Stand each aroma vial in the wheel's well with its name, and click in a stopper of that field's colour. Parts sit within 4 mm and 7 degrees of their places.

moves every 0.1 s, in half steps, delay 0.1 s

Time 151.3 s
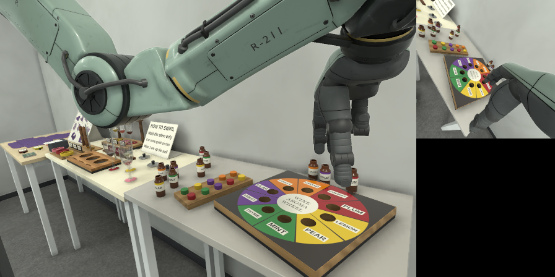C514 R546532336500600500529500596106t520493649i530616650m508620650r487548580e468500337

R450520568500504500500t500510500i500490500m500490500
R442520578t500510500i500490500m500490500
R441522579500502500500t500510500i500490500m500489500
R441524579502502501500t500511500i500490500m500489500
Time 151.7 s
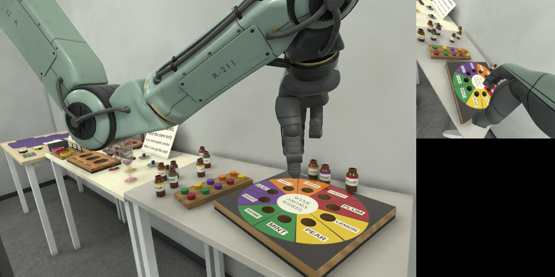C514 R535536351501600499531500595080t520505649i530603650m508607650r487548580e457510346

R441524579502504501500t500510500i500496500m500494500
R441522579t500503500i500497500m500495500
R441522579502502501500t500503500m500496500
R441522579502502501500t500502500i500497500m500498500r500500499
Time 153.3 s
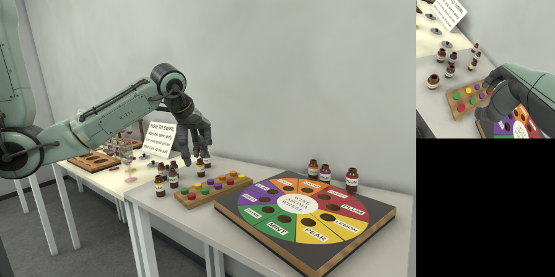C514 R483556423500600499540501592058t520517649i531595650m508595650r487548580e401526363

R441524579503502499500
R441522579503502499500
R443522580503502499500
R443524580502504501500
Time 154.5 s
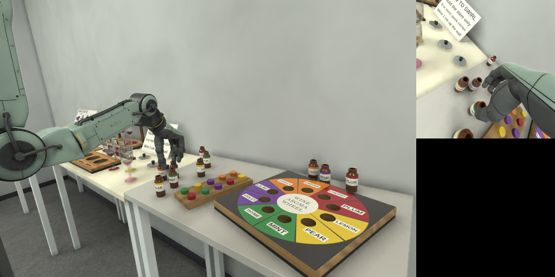C514 R458571457500600500543500590058t520517649i531595650m508595650r487548580e401526358

R500502500
hold
R500500500
hold
hold
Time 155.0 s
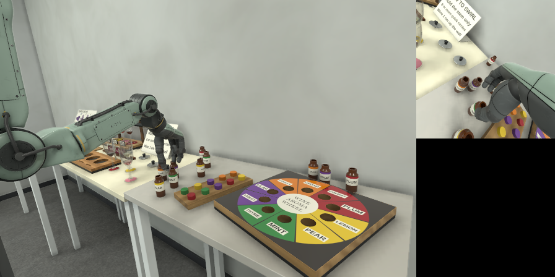C514 R458571457500600500543500590058t520517649i531595650m508595650r487548580e400526358

R502500497
R504498489500496500500
R504498484
R506500485500496500500
R504500489500496500500
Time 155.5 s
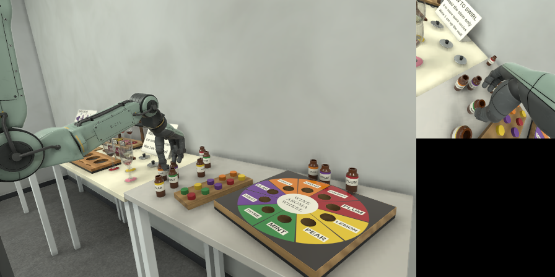C514 R459571455500600500542500591058t520517649i531595650m508595650r487548580e400526357

R502500492
R502500497
hold
hold
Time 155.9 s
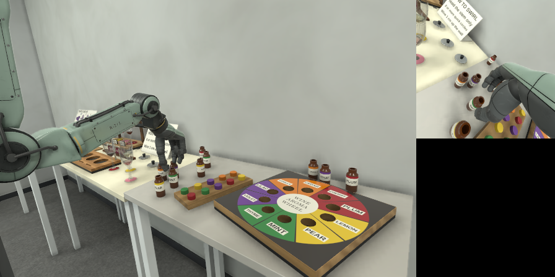C514 R459571453500600500540500592058t520517649i531595650m508595650r487548580e399526357

R500502500t500501500i500499500
R500508500t500504500i500496500m500496500
R500518500t500505500i500495500m500495500
R500532500t500505500i500495500m500495500
R500542500t500504500i500494500m500495500
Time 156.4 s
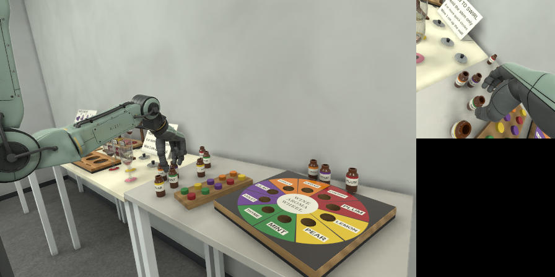C514 R460573453500600500540500592051t520521649i531591650m508591650r487548580e399526357

R500536500t500504500i500494500m500495500
R500524500t500504500i500494500m500495500
Rt500504500i500494500m500495500
R500502500t500504500i500494500m500495500
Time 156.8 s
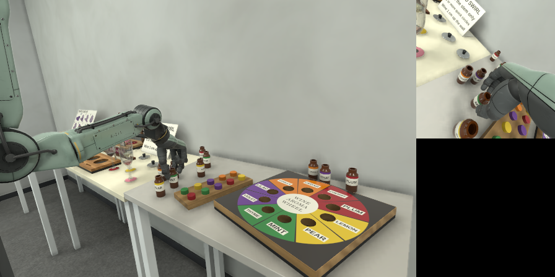C514 R459581453500600500540500592040t520525649i531584650m508585650r487548580e399526356

Rt500505500i500494500m500495500
Rt499505500i500494500m500495500
Rt499505500i500494500m500495500
Rt500500499i500499500m500495500
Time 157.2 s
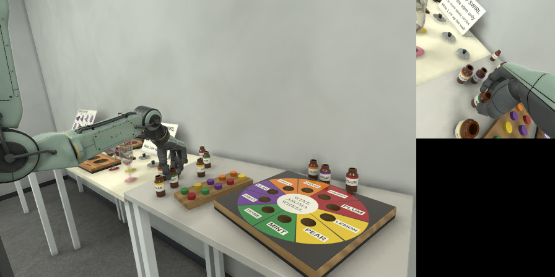C514 R459581453500600500540500592028t520530649i531577650m508579650r487548580e399526356

Rt501504499i499498499m500499499
Rt501509498i499497498m500499498r500500498
Rt501512498i499495499m500498499r500500496
Ri499495499m500496499
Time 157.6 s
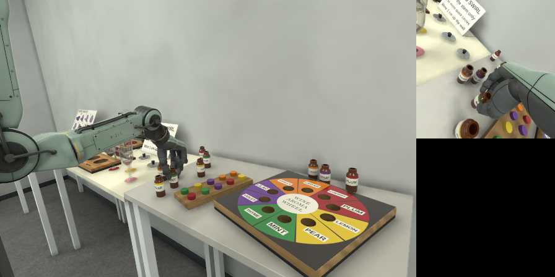C514 R459581453500600500540500592026t520531649i531575650m508577649r487548578e399526356

Ri499494499r500500496
Rr500500497
R500498500r500500497
R501486498i499494498r500501497
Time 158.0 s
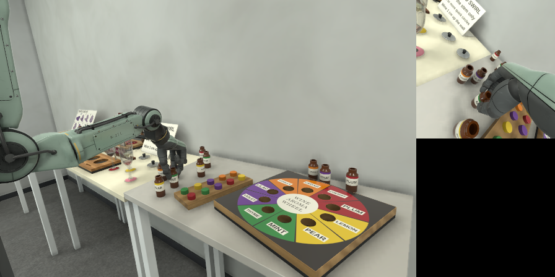C514 R459581453500600500540500592025t520532649i531575650m508577650r487549574e399526356

R504472497r500501497
R517454487500504500500r500501497
R533442470500508500500t500510498r500501497
R555458451500512500500
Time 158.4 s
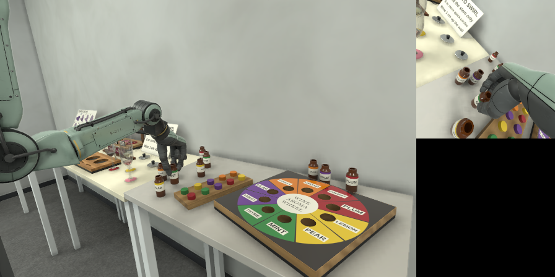C514 R461575452500600500541500591025t520532649i531575650m508577650r487550570e398526356

R573480436500514500500
R579492430498516499500m500495498r499502499
R580496428498518499500
R580498428497518501500
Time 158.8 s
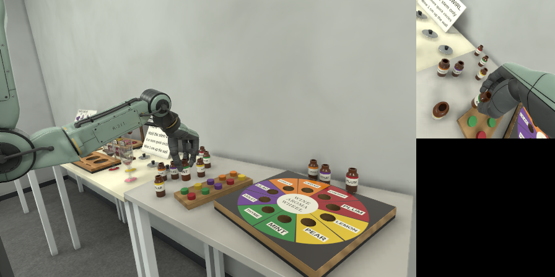C514 R476569439500600501551499586025t519532649i531575650m508577650r486551568e397526358

R581498429498518499500
R580496431498518499500
R580496428498518499500
R580496428498518499500
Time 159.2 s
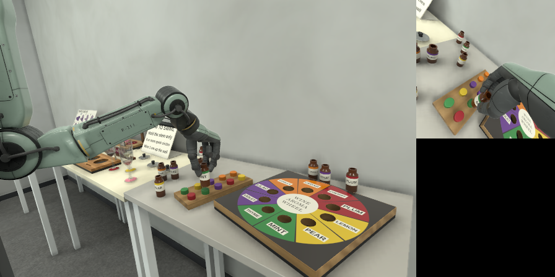C514 R495568421500600501563500578025t519532649i531575650m508577650r486552567e403526364

R580498428498518499500
R581496429498518499500
R580496431498518499500
R580496431498518499500
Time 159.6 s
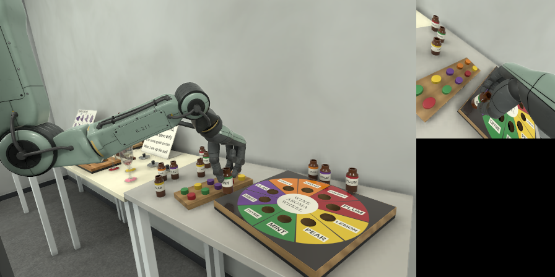C514 R511567407500600501572500570025t519532649i531575650m508577650r486552567e410526366

R579498430498518499500
R580496428498520499500
R579496430498518499500
R573502436498516499500
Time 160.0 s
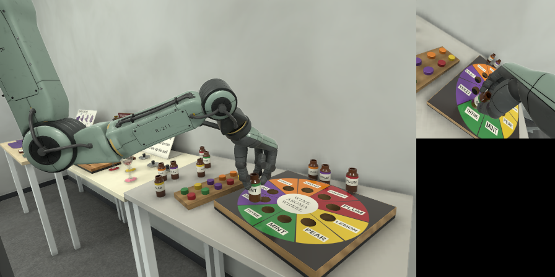C514 R528567392499600501581500559025t519532649i531575650m508577650r486552567e423525365

R562510443498514499500
R538516466498510499500
R513520489
R500516500
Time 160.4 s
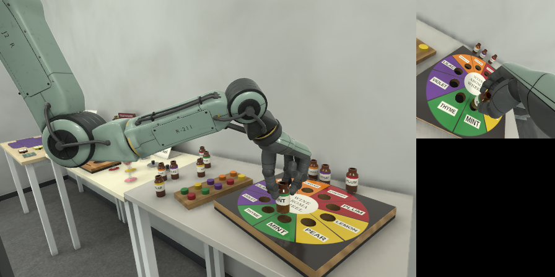C514 R541568380499600501586500551025t519532649i531575650m508577650r486552567e433523364

R499508502t502511497
hold
R500502500
hold
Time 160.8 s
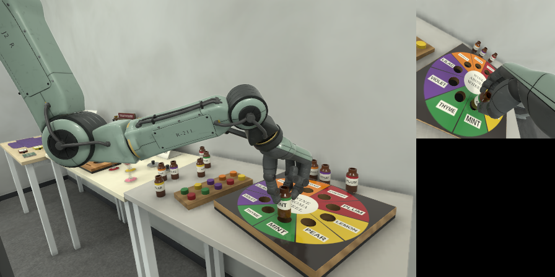C514 R542571380500600500586500550025t520532648i531575650m508577650r486552567e433523364

hold
hold
R501506498
R500514496
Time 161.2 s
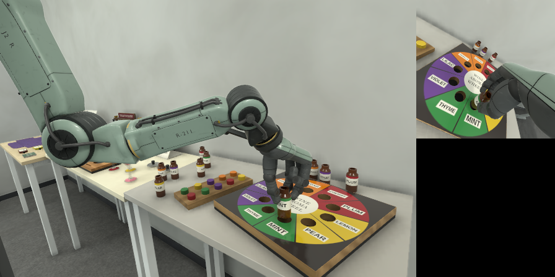C514 R542571380500600500586500550025t520532648i531575650m508577650r486552567e433523364

R499520497
R500524500
R500524500
R500520500
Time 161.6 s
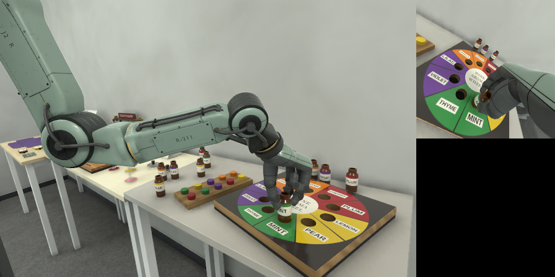C514 R542575379500600500586500550025t520532648i531575650m508577650r486552567e432523363

R500512500
hold
Rt500510498
hold
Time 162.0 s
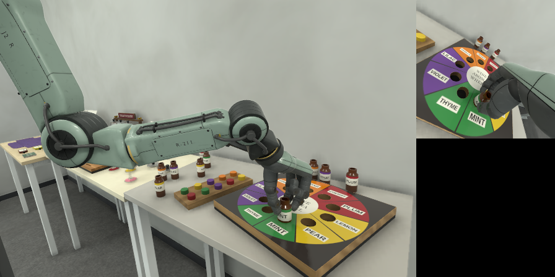C514 R542578379500600500586500550025t520532648i531575650m508577650r486552567e432523363

Rt500508499i500496499m500497499
R500502500t500503500i500499500m500499500
Rt501500500i500501500m500501500
Rt501500500
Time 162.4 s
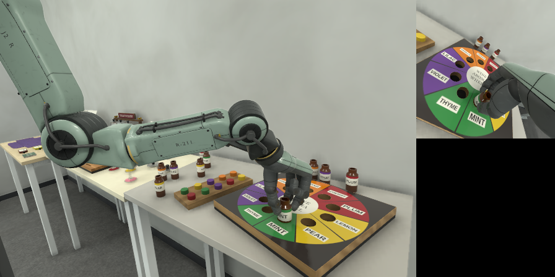C514 R542578379500600500586500550026t519531649i531575650m508577650r486552567e432523363

Rt500499500i500501500m500501500
Ri500501500m500501500
Rt500497500i500503500m500503500
Rt500494500i500508500m500507500r500498503
R498498499t500491500i500512500m500510500r501497507
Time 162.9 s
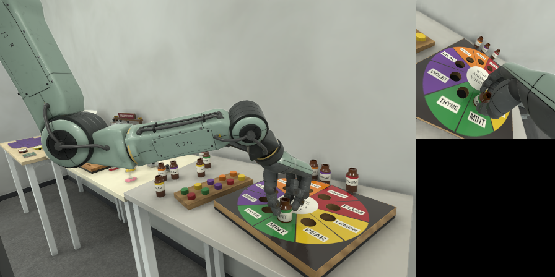C514 R542579379500600500586500550030t520529649i531578650m508580650r486552567e432523363

R498488499t500490500i500513500m500511500r501497508
R497474505t500491500i500510500m500509500r500499507
R486464524500498500500t500496500r500499505
R471464548500496500500
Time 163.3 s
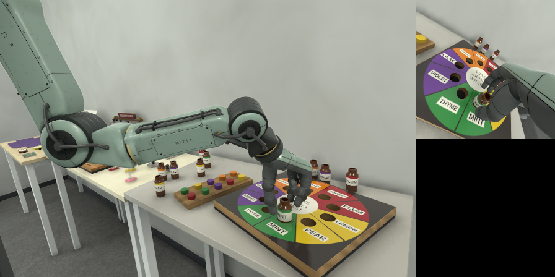C514 R542576379500600500586500550055t519518649i531593650m508592650r487549576e432523364

R456476569500494500500r500500502
R449490586500492500500
R446496591500492500500
R446496591500492500500
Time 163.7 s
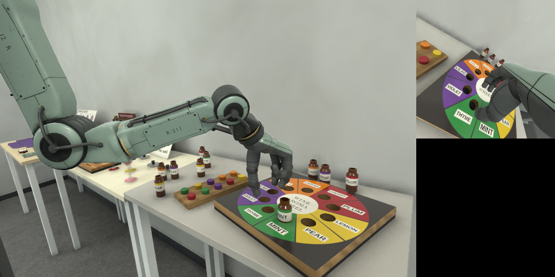C514 R533570394500600500584500554058t519517649i531595650m508595650r486548579e425524366

R445496589502492501500
R445496589502492501500
R447496590502492501500
R446496591502492501500
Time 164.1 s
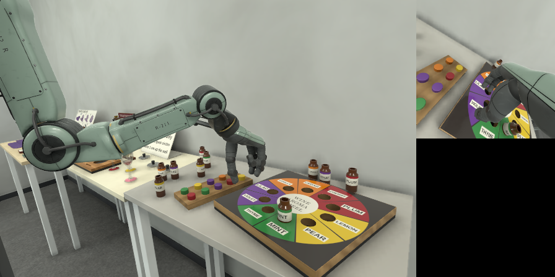C514 R521569414500600499581500559058t519517649i531595650m508595650r486549579e418526368

R446496591502492501500
R447494590502492501500
R445494589502492501500
R445496589502492501500
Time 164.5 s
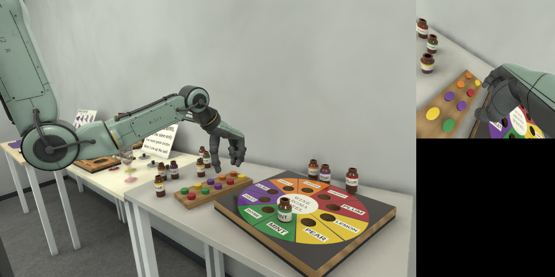C514 R509568434500600500577500563058t519517649i531595650m508595650r486549579e415526370

R447496590502492501500
R446496591502494501500
R446496591500492500500
R445496589500492500500
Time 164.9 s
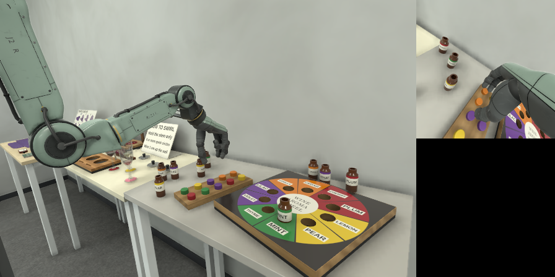C514 R497567454500600500574500567058t519517649i531595650m508595650r486549579e415526374

R452500581502494501500
R459510569502494501500
R475516541
R490518513502498501500
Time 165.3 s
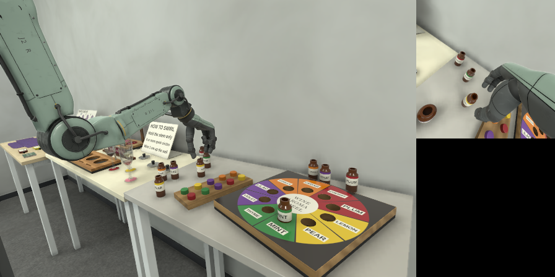C514 R486568472500600499570500571058t519517649i531595650m508595650r486549579e417525380

R499516502
R500508500
R500504500
hold
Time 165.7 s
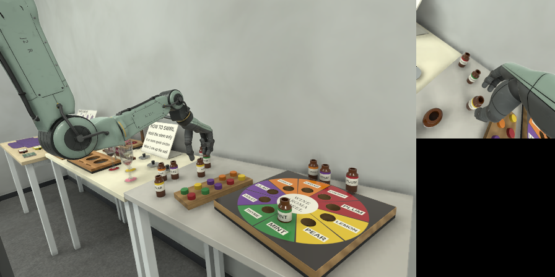C514 R485571474500600500570500572058t519517649i531595650m508595650r486549579e417525380

hold
hold
R500508500t500504500i500496500m500496500
R500520500t500506500i500494500m500495500
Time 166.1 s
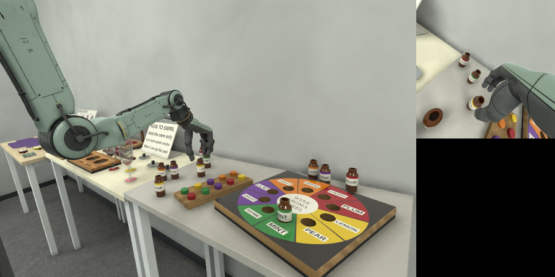C514 R485571474500600500570500572058t519517649i531595650m508595650r486549579e417525380

R497532501i500494500m500495500
R497540501t500505500i500494500m500495500
R500536500t500505500i500493500m500495500
R500524500t500505500i500493500m500495500
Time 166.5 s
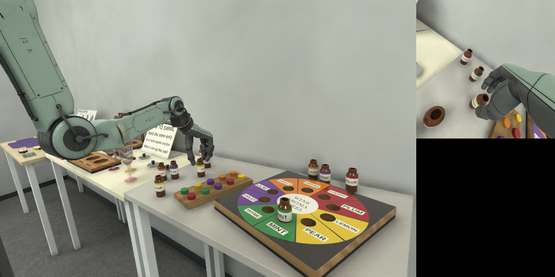C514 R485578474500600500570500572046t520523649i531588650m508588650r486549579e416525380

R500510500t500505500i500493500m500495500
Rt500505500i500493500m500495500
R500500500t500505500i500493500m500495500
Rt500506500i499493500m500495500
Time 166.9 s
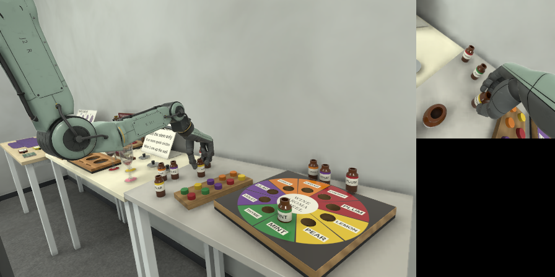C514 R485581474500600500570500572031t520529649i531578650m508582650r486549579e416525380

Rt500501500i499498500m500495500
Rm500495500
Rt500507498i500495498m500499499
Rt501512497i500493498m500499498r500500497
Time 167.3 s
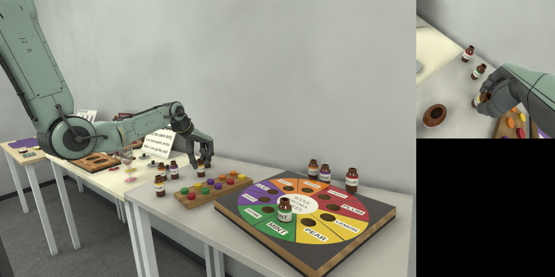C514 R485581474500600500570500572027t519530650i531575651m508577650r486549579e416525380

Rr500500496
Rt501510498m500497499
Rm500496499r500500497
Rr500500497
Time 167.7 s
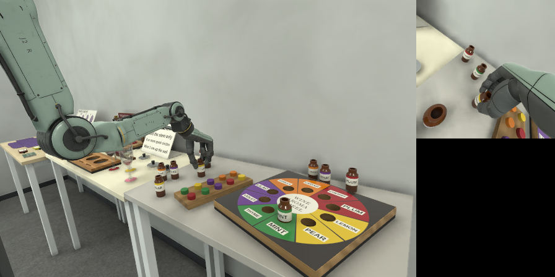C514 R485581474500600500570500572025t519532649i532574651m508578650r486549576e416525380

R500498500
R500488500r500501497
R502474497
R513454485500502500500t502509498r500501497
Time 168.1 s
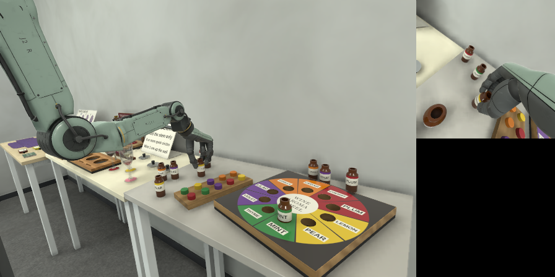C514 R485580474500600500570500572025t519532649i532574651m508578650r486549572e416525380

R527442469500504500500
R545456449500506500500t502510498i498493498r500501497
R559480432500508500500t502511498m500496499
R566494424500510500500t502512498i498492498r500501498
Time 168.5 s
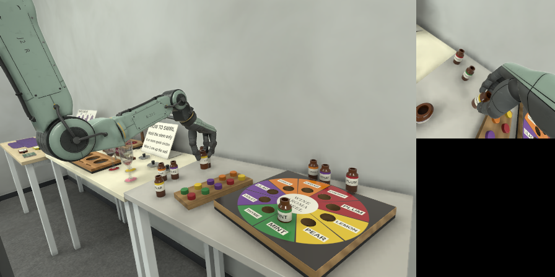C514 R490570467500600500572500570025t519532649i532574651m508578650r486550569e417525378

R567496421498512499500t502512497m500495498r500501499
R567498421498512499500
R567498423498510499500
R567498423498510499500
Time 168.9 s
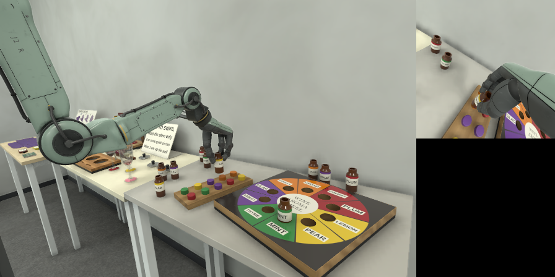C514 R507569448500600500578500563024t520532649i531574651m508577650r486552567e419525374

R566496424500510500500
R567496423500510500500
R567496423498510499500
R567498423498510499500
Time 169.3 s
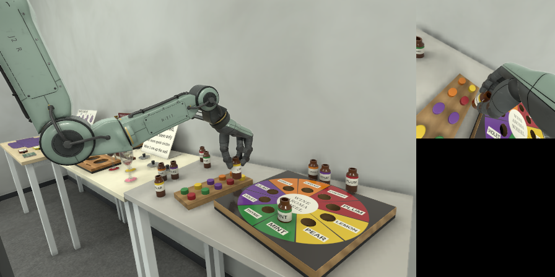C514 R520568433500600501582500558024t520532649i531574651m508577650r486552567e422525373

R567498423498512499500
R567496423498512499500
R567496423498510499500
R567496423498510499500
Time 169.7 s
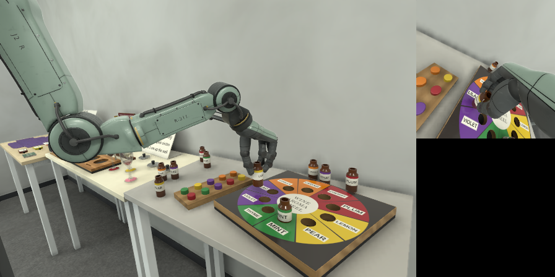C514 R535568416500600501586500551024t520532649i531574651m508577650r486552567e430523372

R567496423498510499500
R566496424498510499500
R566496424498512499500
R567496423498512499500
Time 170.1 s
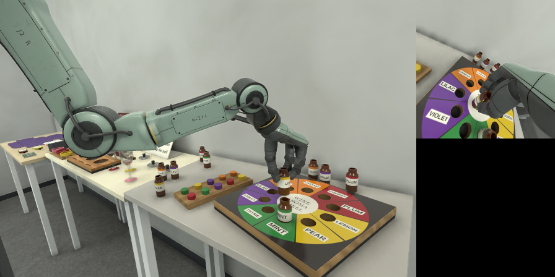C514 R550567399500600500590500544024t520532649i531574651m508577650r486552567e440520369

R564498423501510498500
R559504432501508498500
R549510442498508499500
R529516466
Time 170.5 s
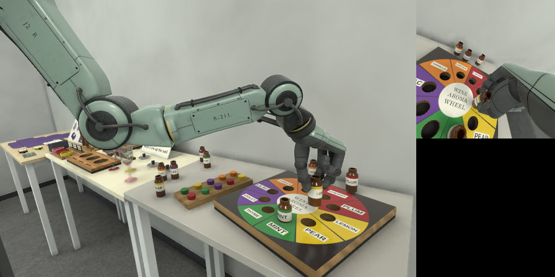C514 R564567382500600501593500537024t520532649i531574651m508577650r486552567e452515365

R511518488
R500514500
R499506502
hold
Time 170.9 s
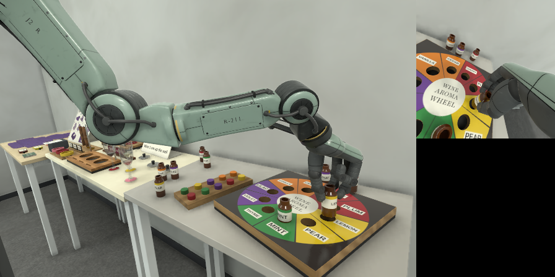C514 R568571377500600500594500535024t520532649i531574651m508577650r486552567e456513364

R499502502
hold
hold
hold
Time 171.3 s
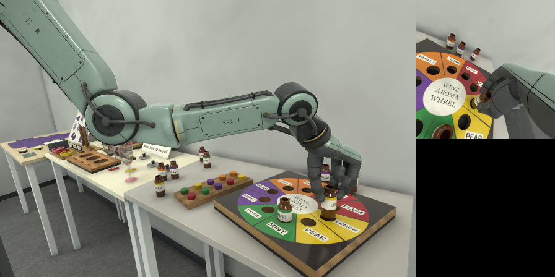C514 R568572378500600500594500535024t520532649i531574651m508577650r486552567e455513364

R499504502
R500512504
R501520503
R502524501
R500524500
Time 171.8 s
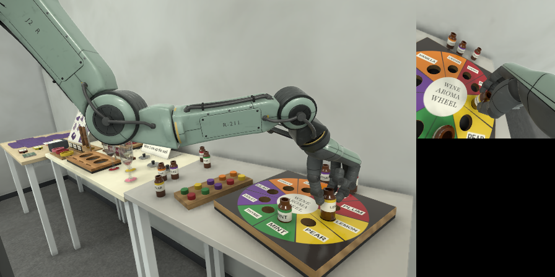C514 R568574378500600500594500535024t520532649i531574651m508577650r486552567e455513364

R500520500
R498510499
R500502500
hold
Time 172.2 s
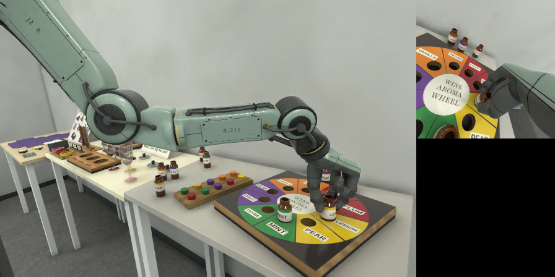C514 R568578378500600500594500535024t520532649i531574651m508577650r486552567e456513364

hold
R500502500t501509498i499494498m499497499
Rt500503500i500498500m500499500
Rt500499500i500501500m500501500
hold
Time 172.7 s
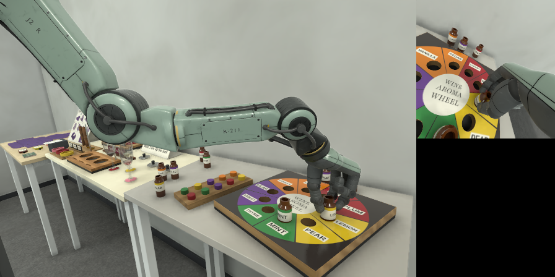C514 R568579378500600500594500535025t519531649i531574651m508577650r486552567e456513364

Ri500501500m500501500
Rt500499500i500501500m500501500
Rt500497500i500503500m500503500
R497498501t501493500i499508500m500507500r500499504
R499488502t500492500i499513499m500509500r500499506
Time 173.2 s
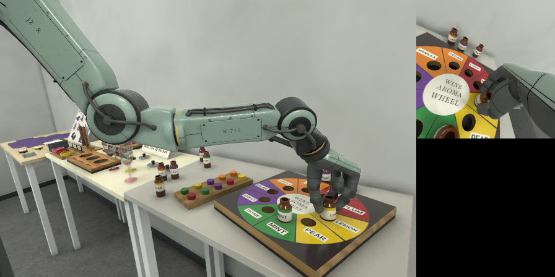C514 R568579378500600500594500535030t519529649i531577651m508580650r486552567e456513364

R498476503t500491500i500513499m500511500r500499506
R485466522t500491500i500511499m500510500r500499506
R470464545500496500500t500495500m500506500r500499506
R456476567500494500500t500499500i500503500r500498505
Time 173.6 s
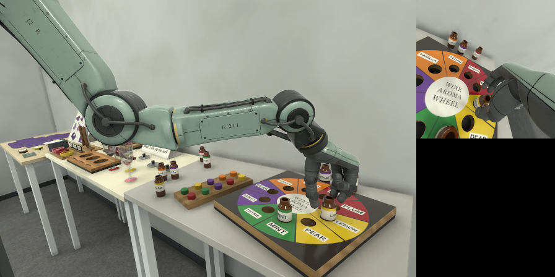C514 R567574380500600500594500535054t519518649i531592650m508592650r486550575e454514365

R448488581500494500500r500499503
R444496588500492500500
R445498589500492500500
R444498588501492503500
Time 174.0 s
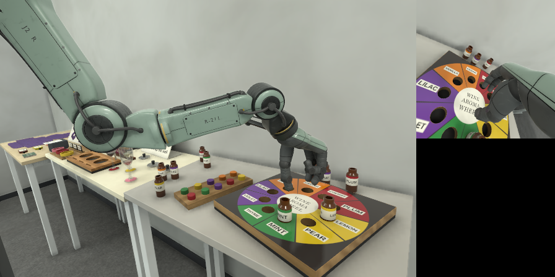C514 R556570397501600499592499540058t519517649i531595650m508595650r486548580e444518370

R444498588501492503500
R444496588502492501500
R444498588502492501500
R445496586502492501500
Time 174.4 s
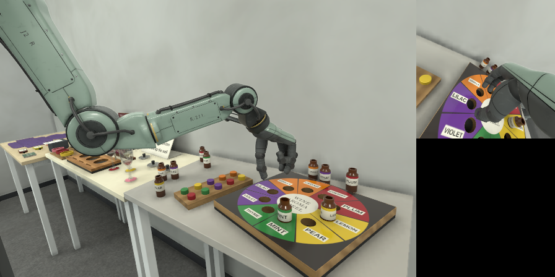C514 R543570416500600500589500545058t519517649i531595650m508595650r486548580e436521374

R445496586500492500500
R445496586500492500500
R444496588502492501500
R444498588502492501500
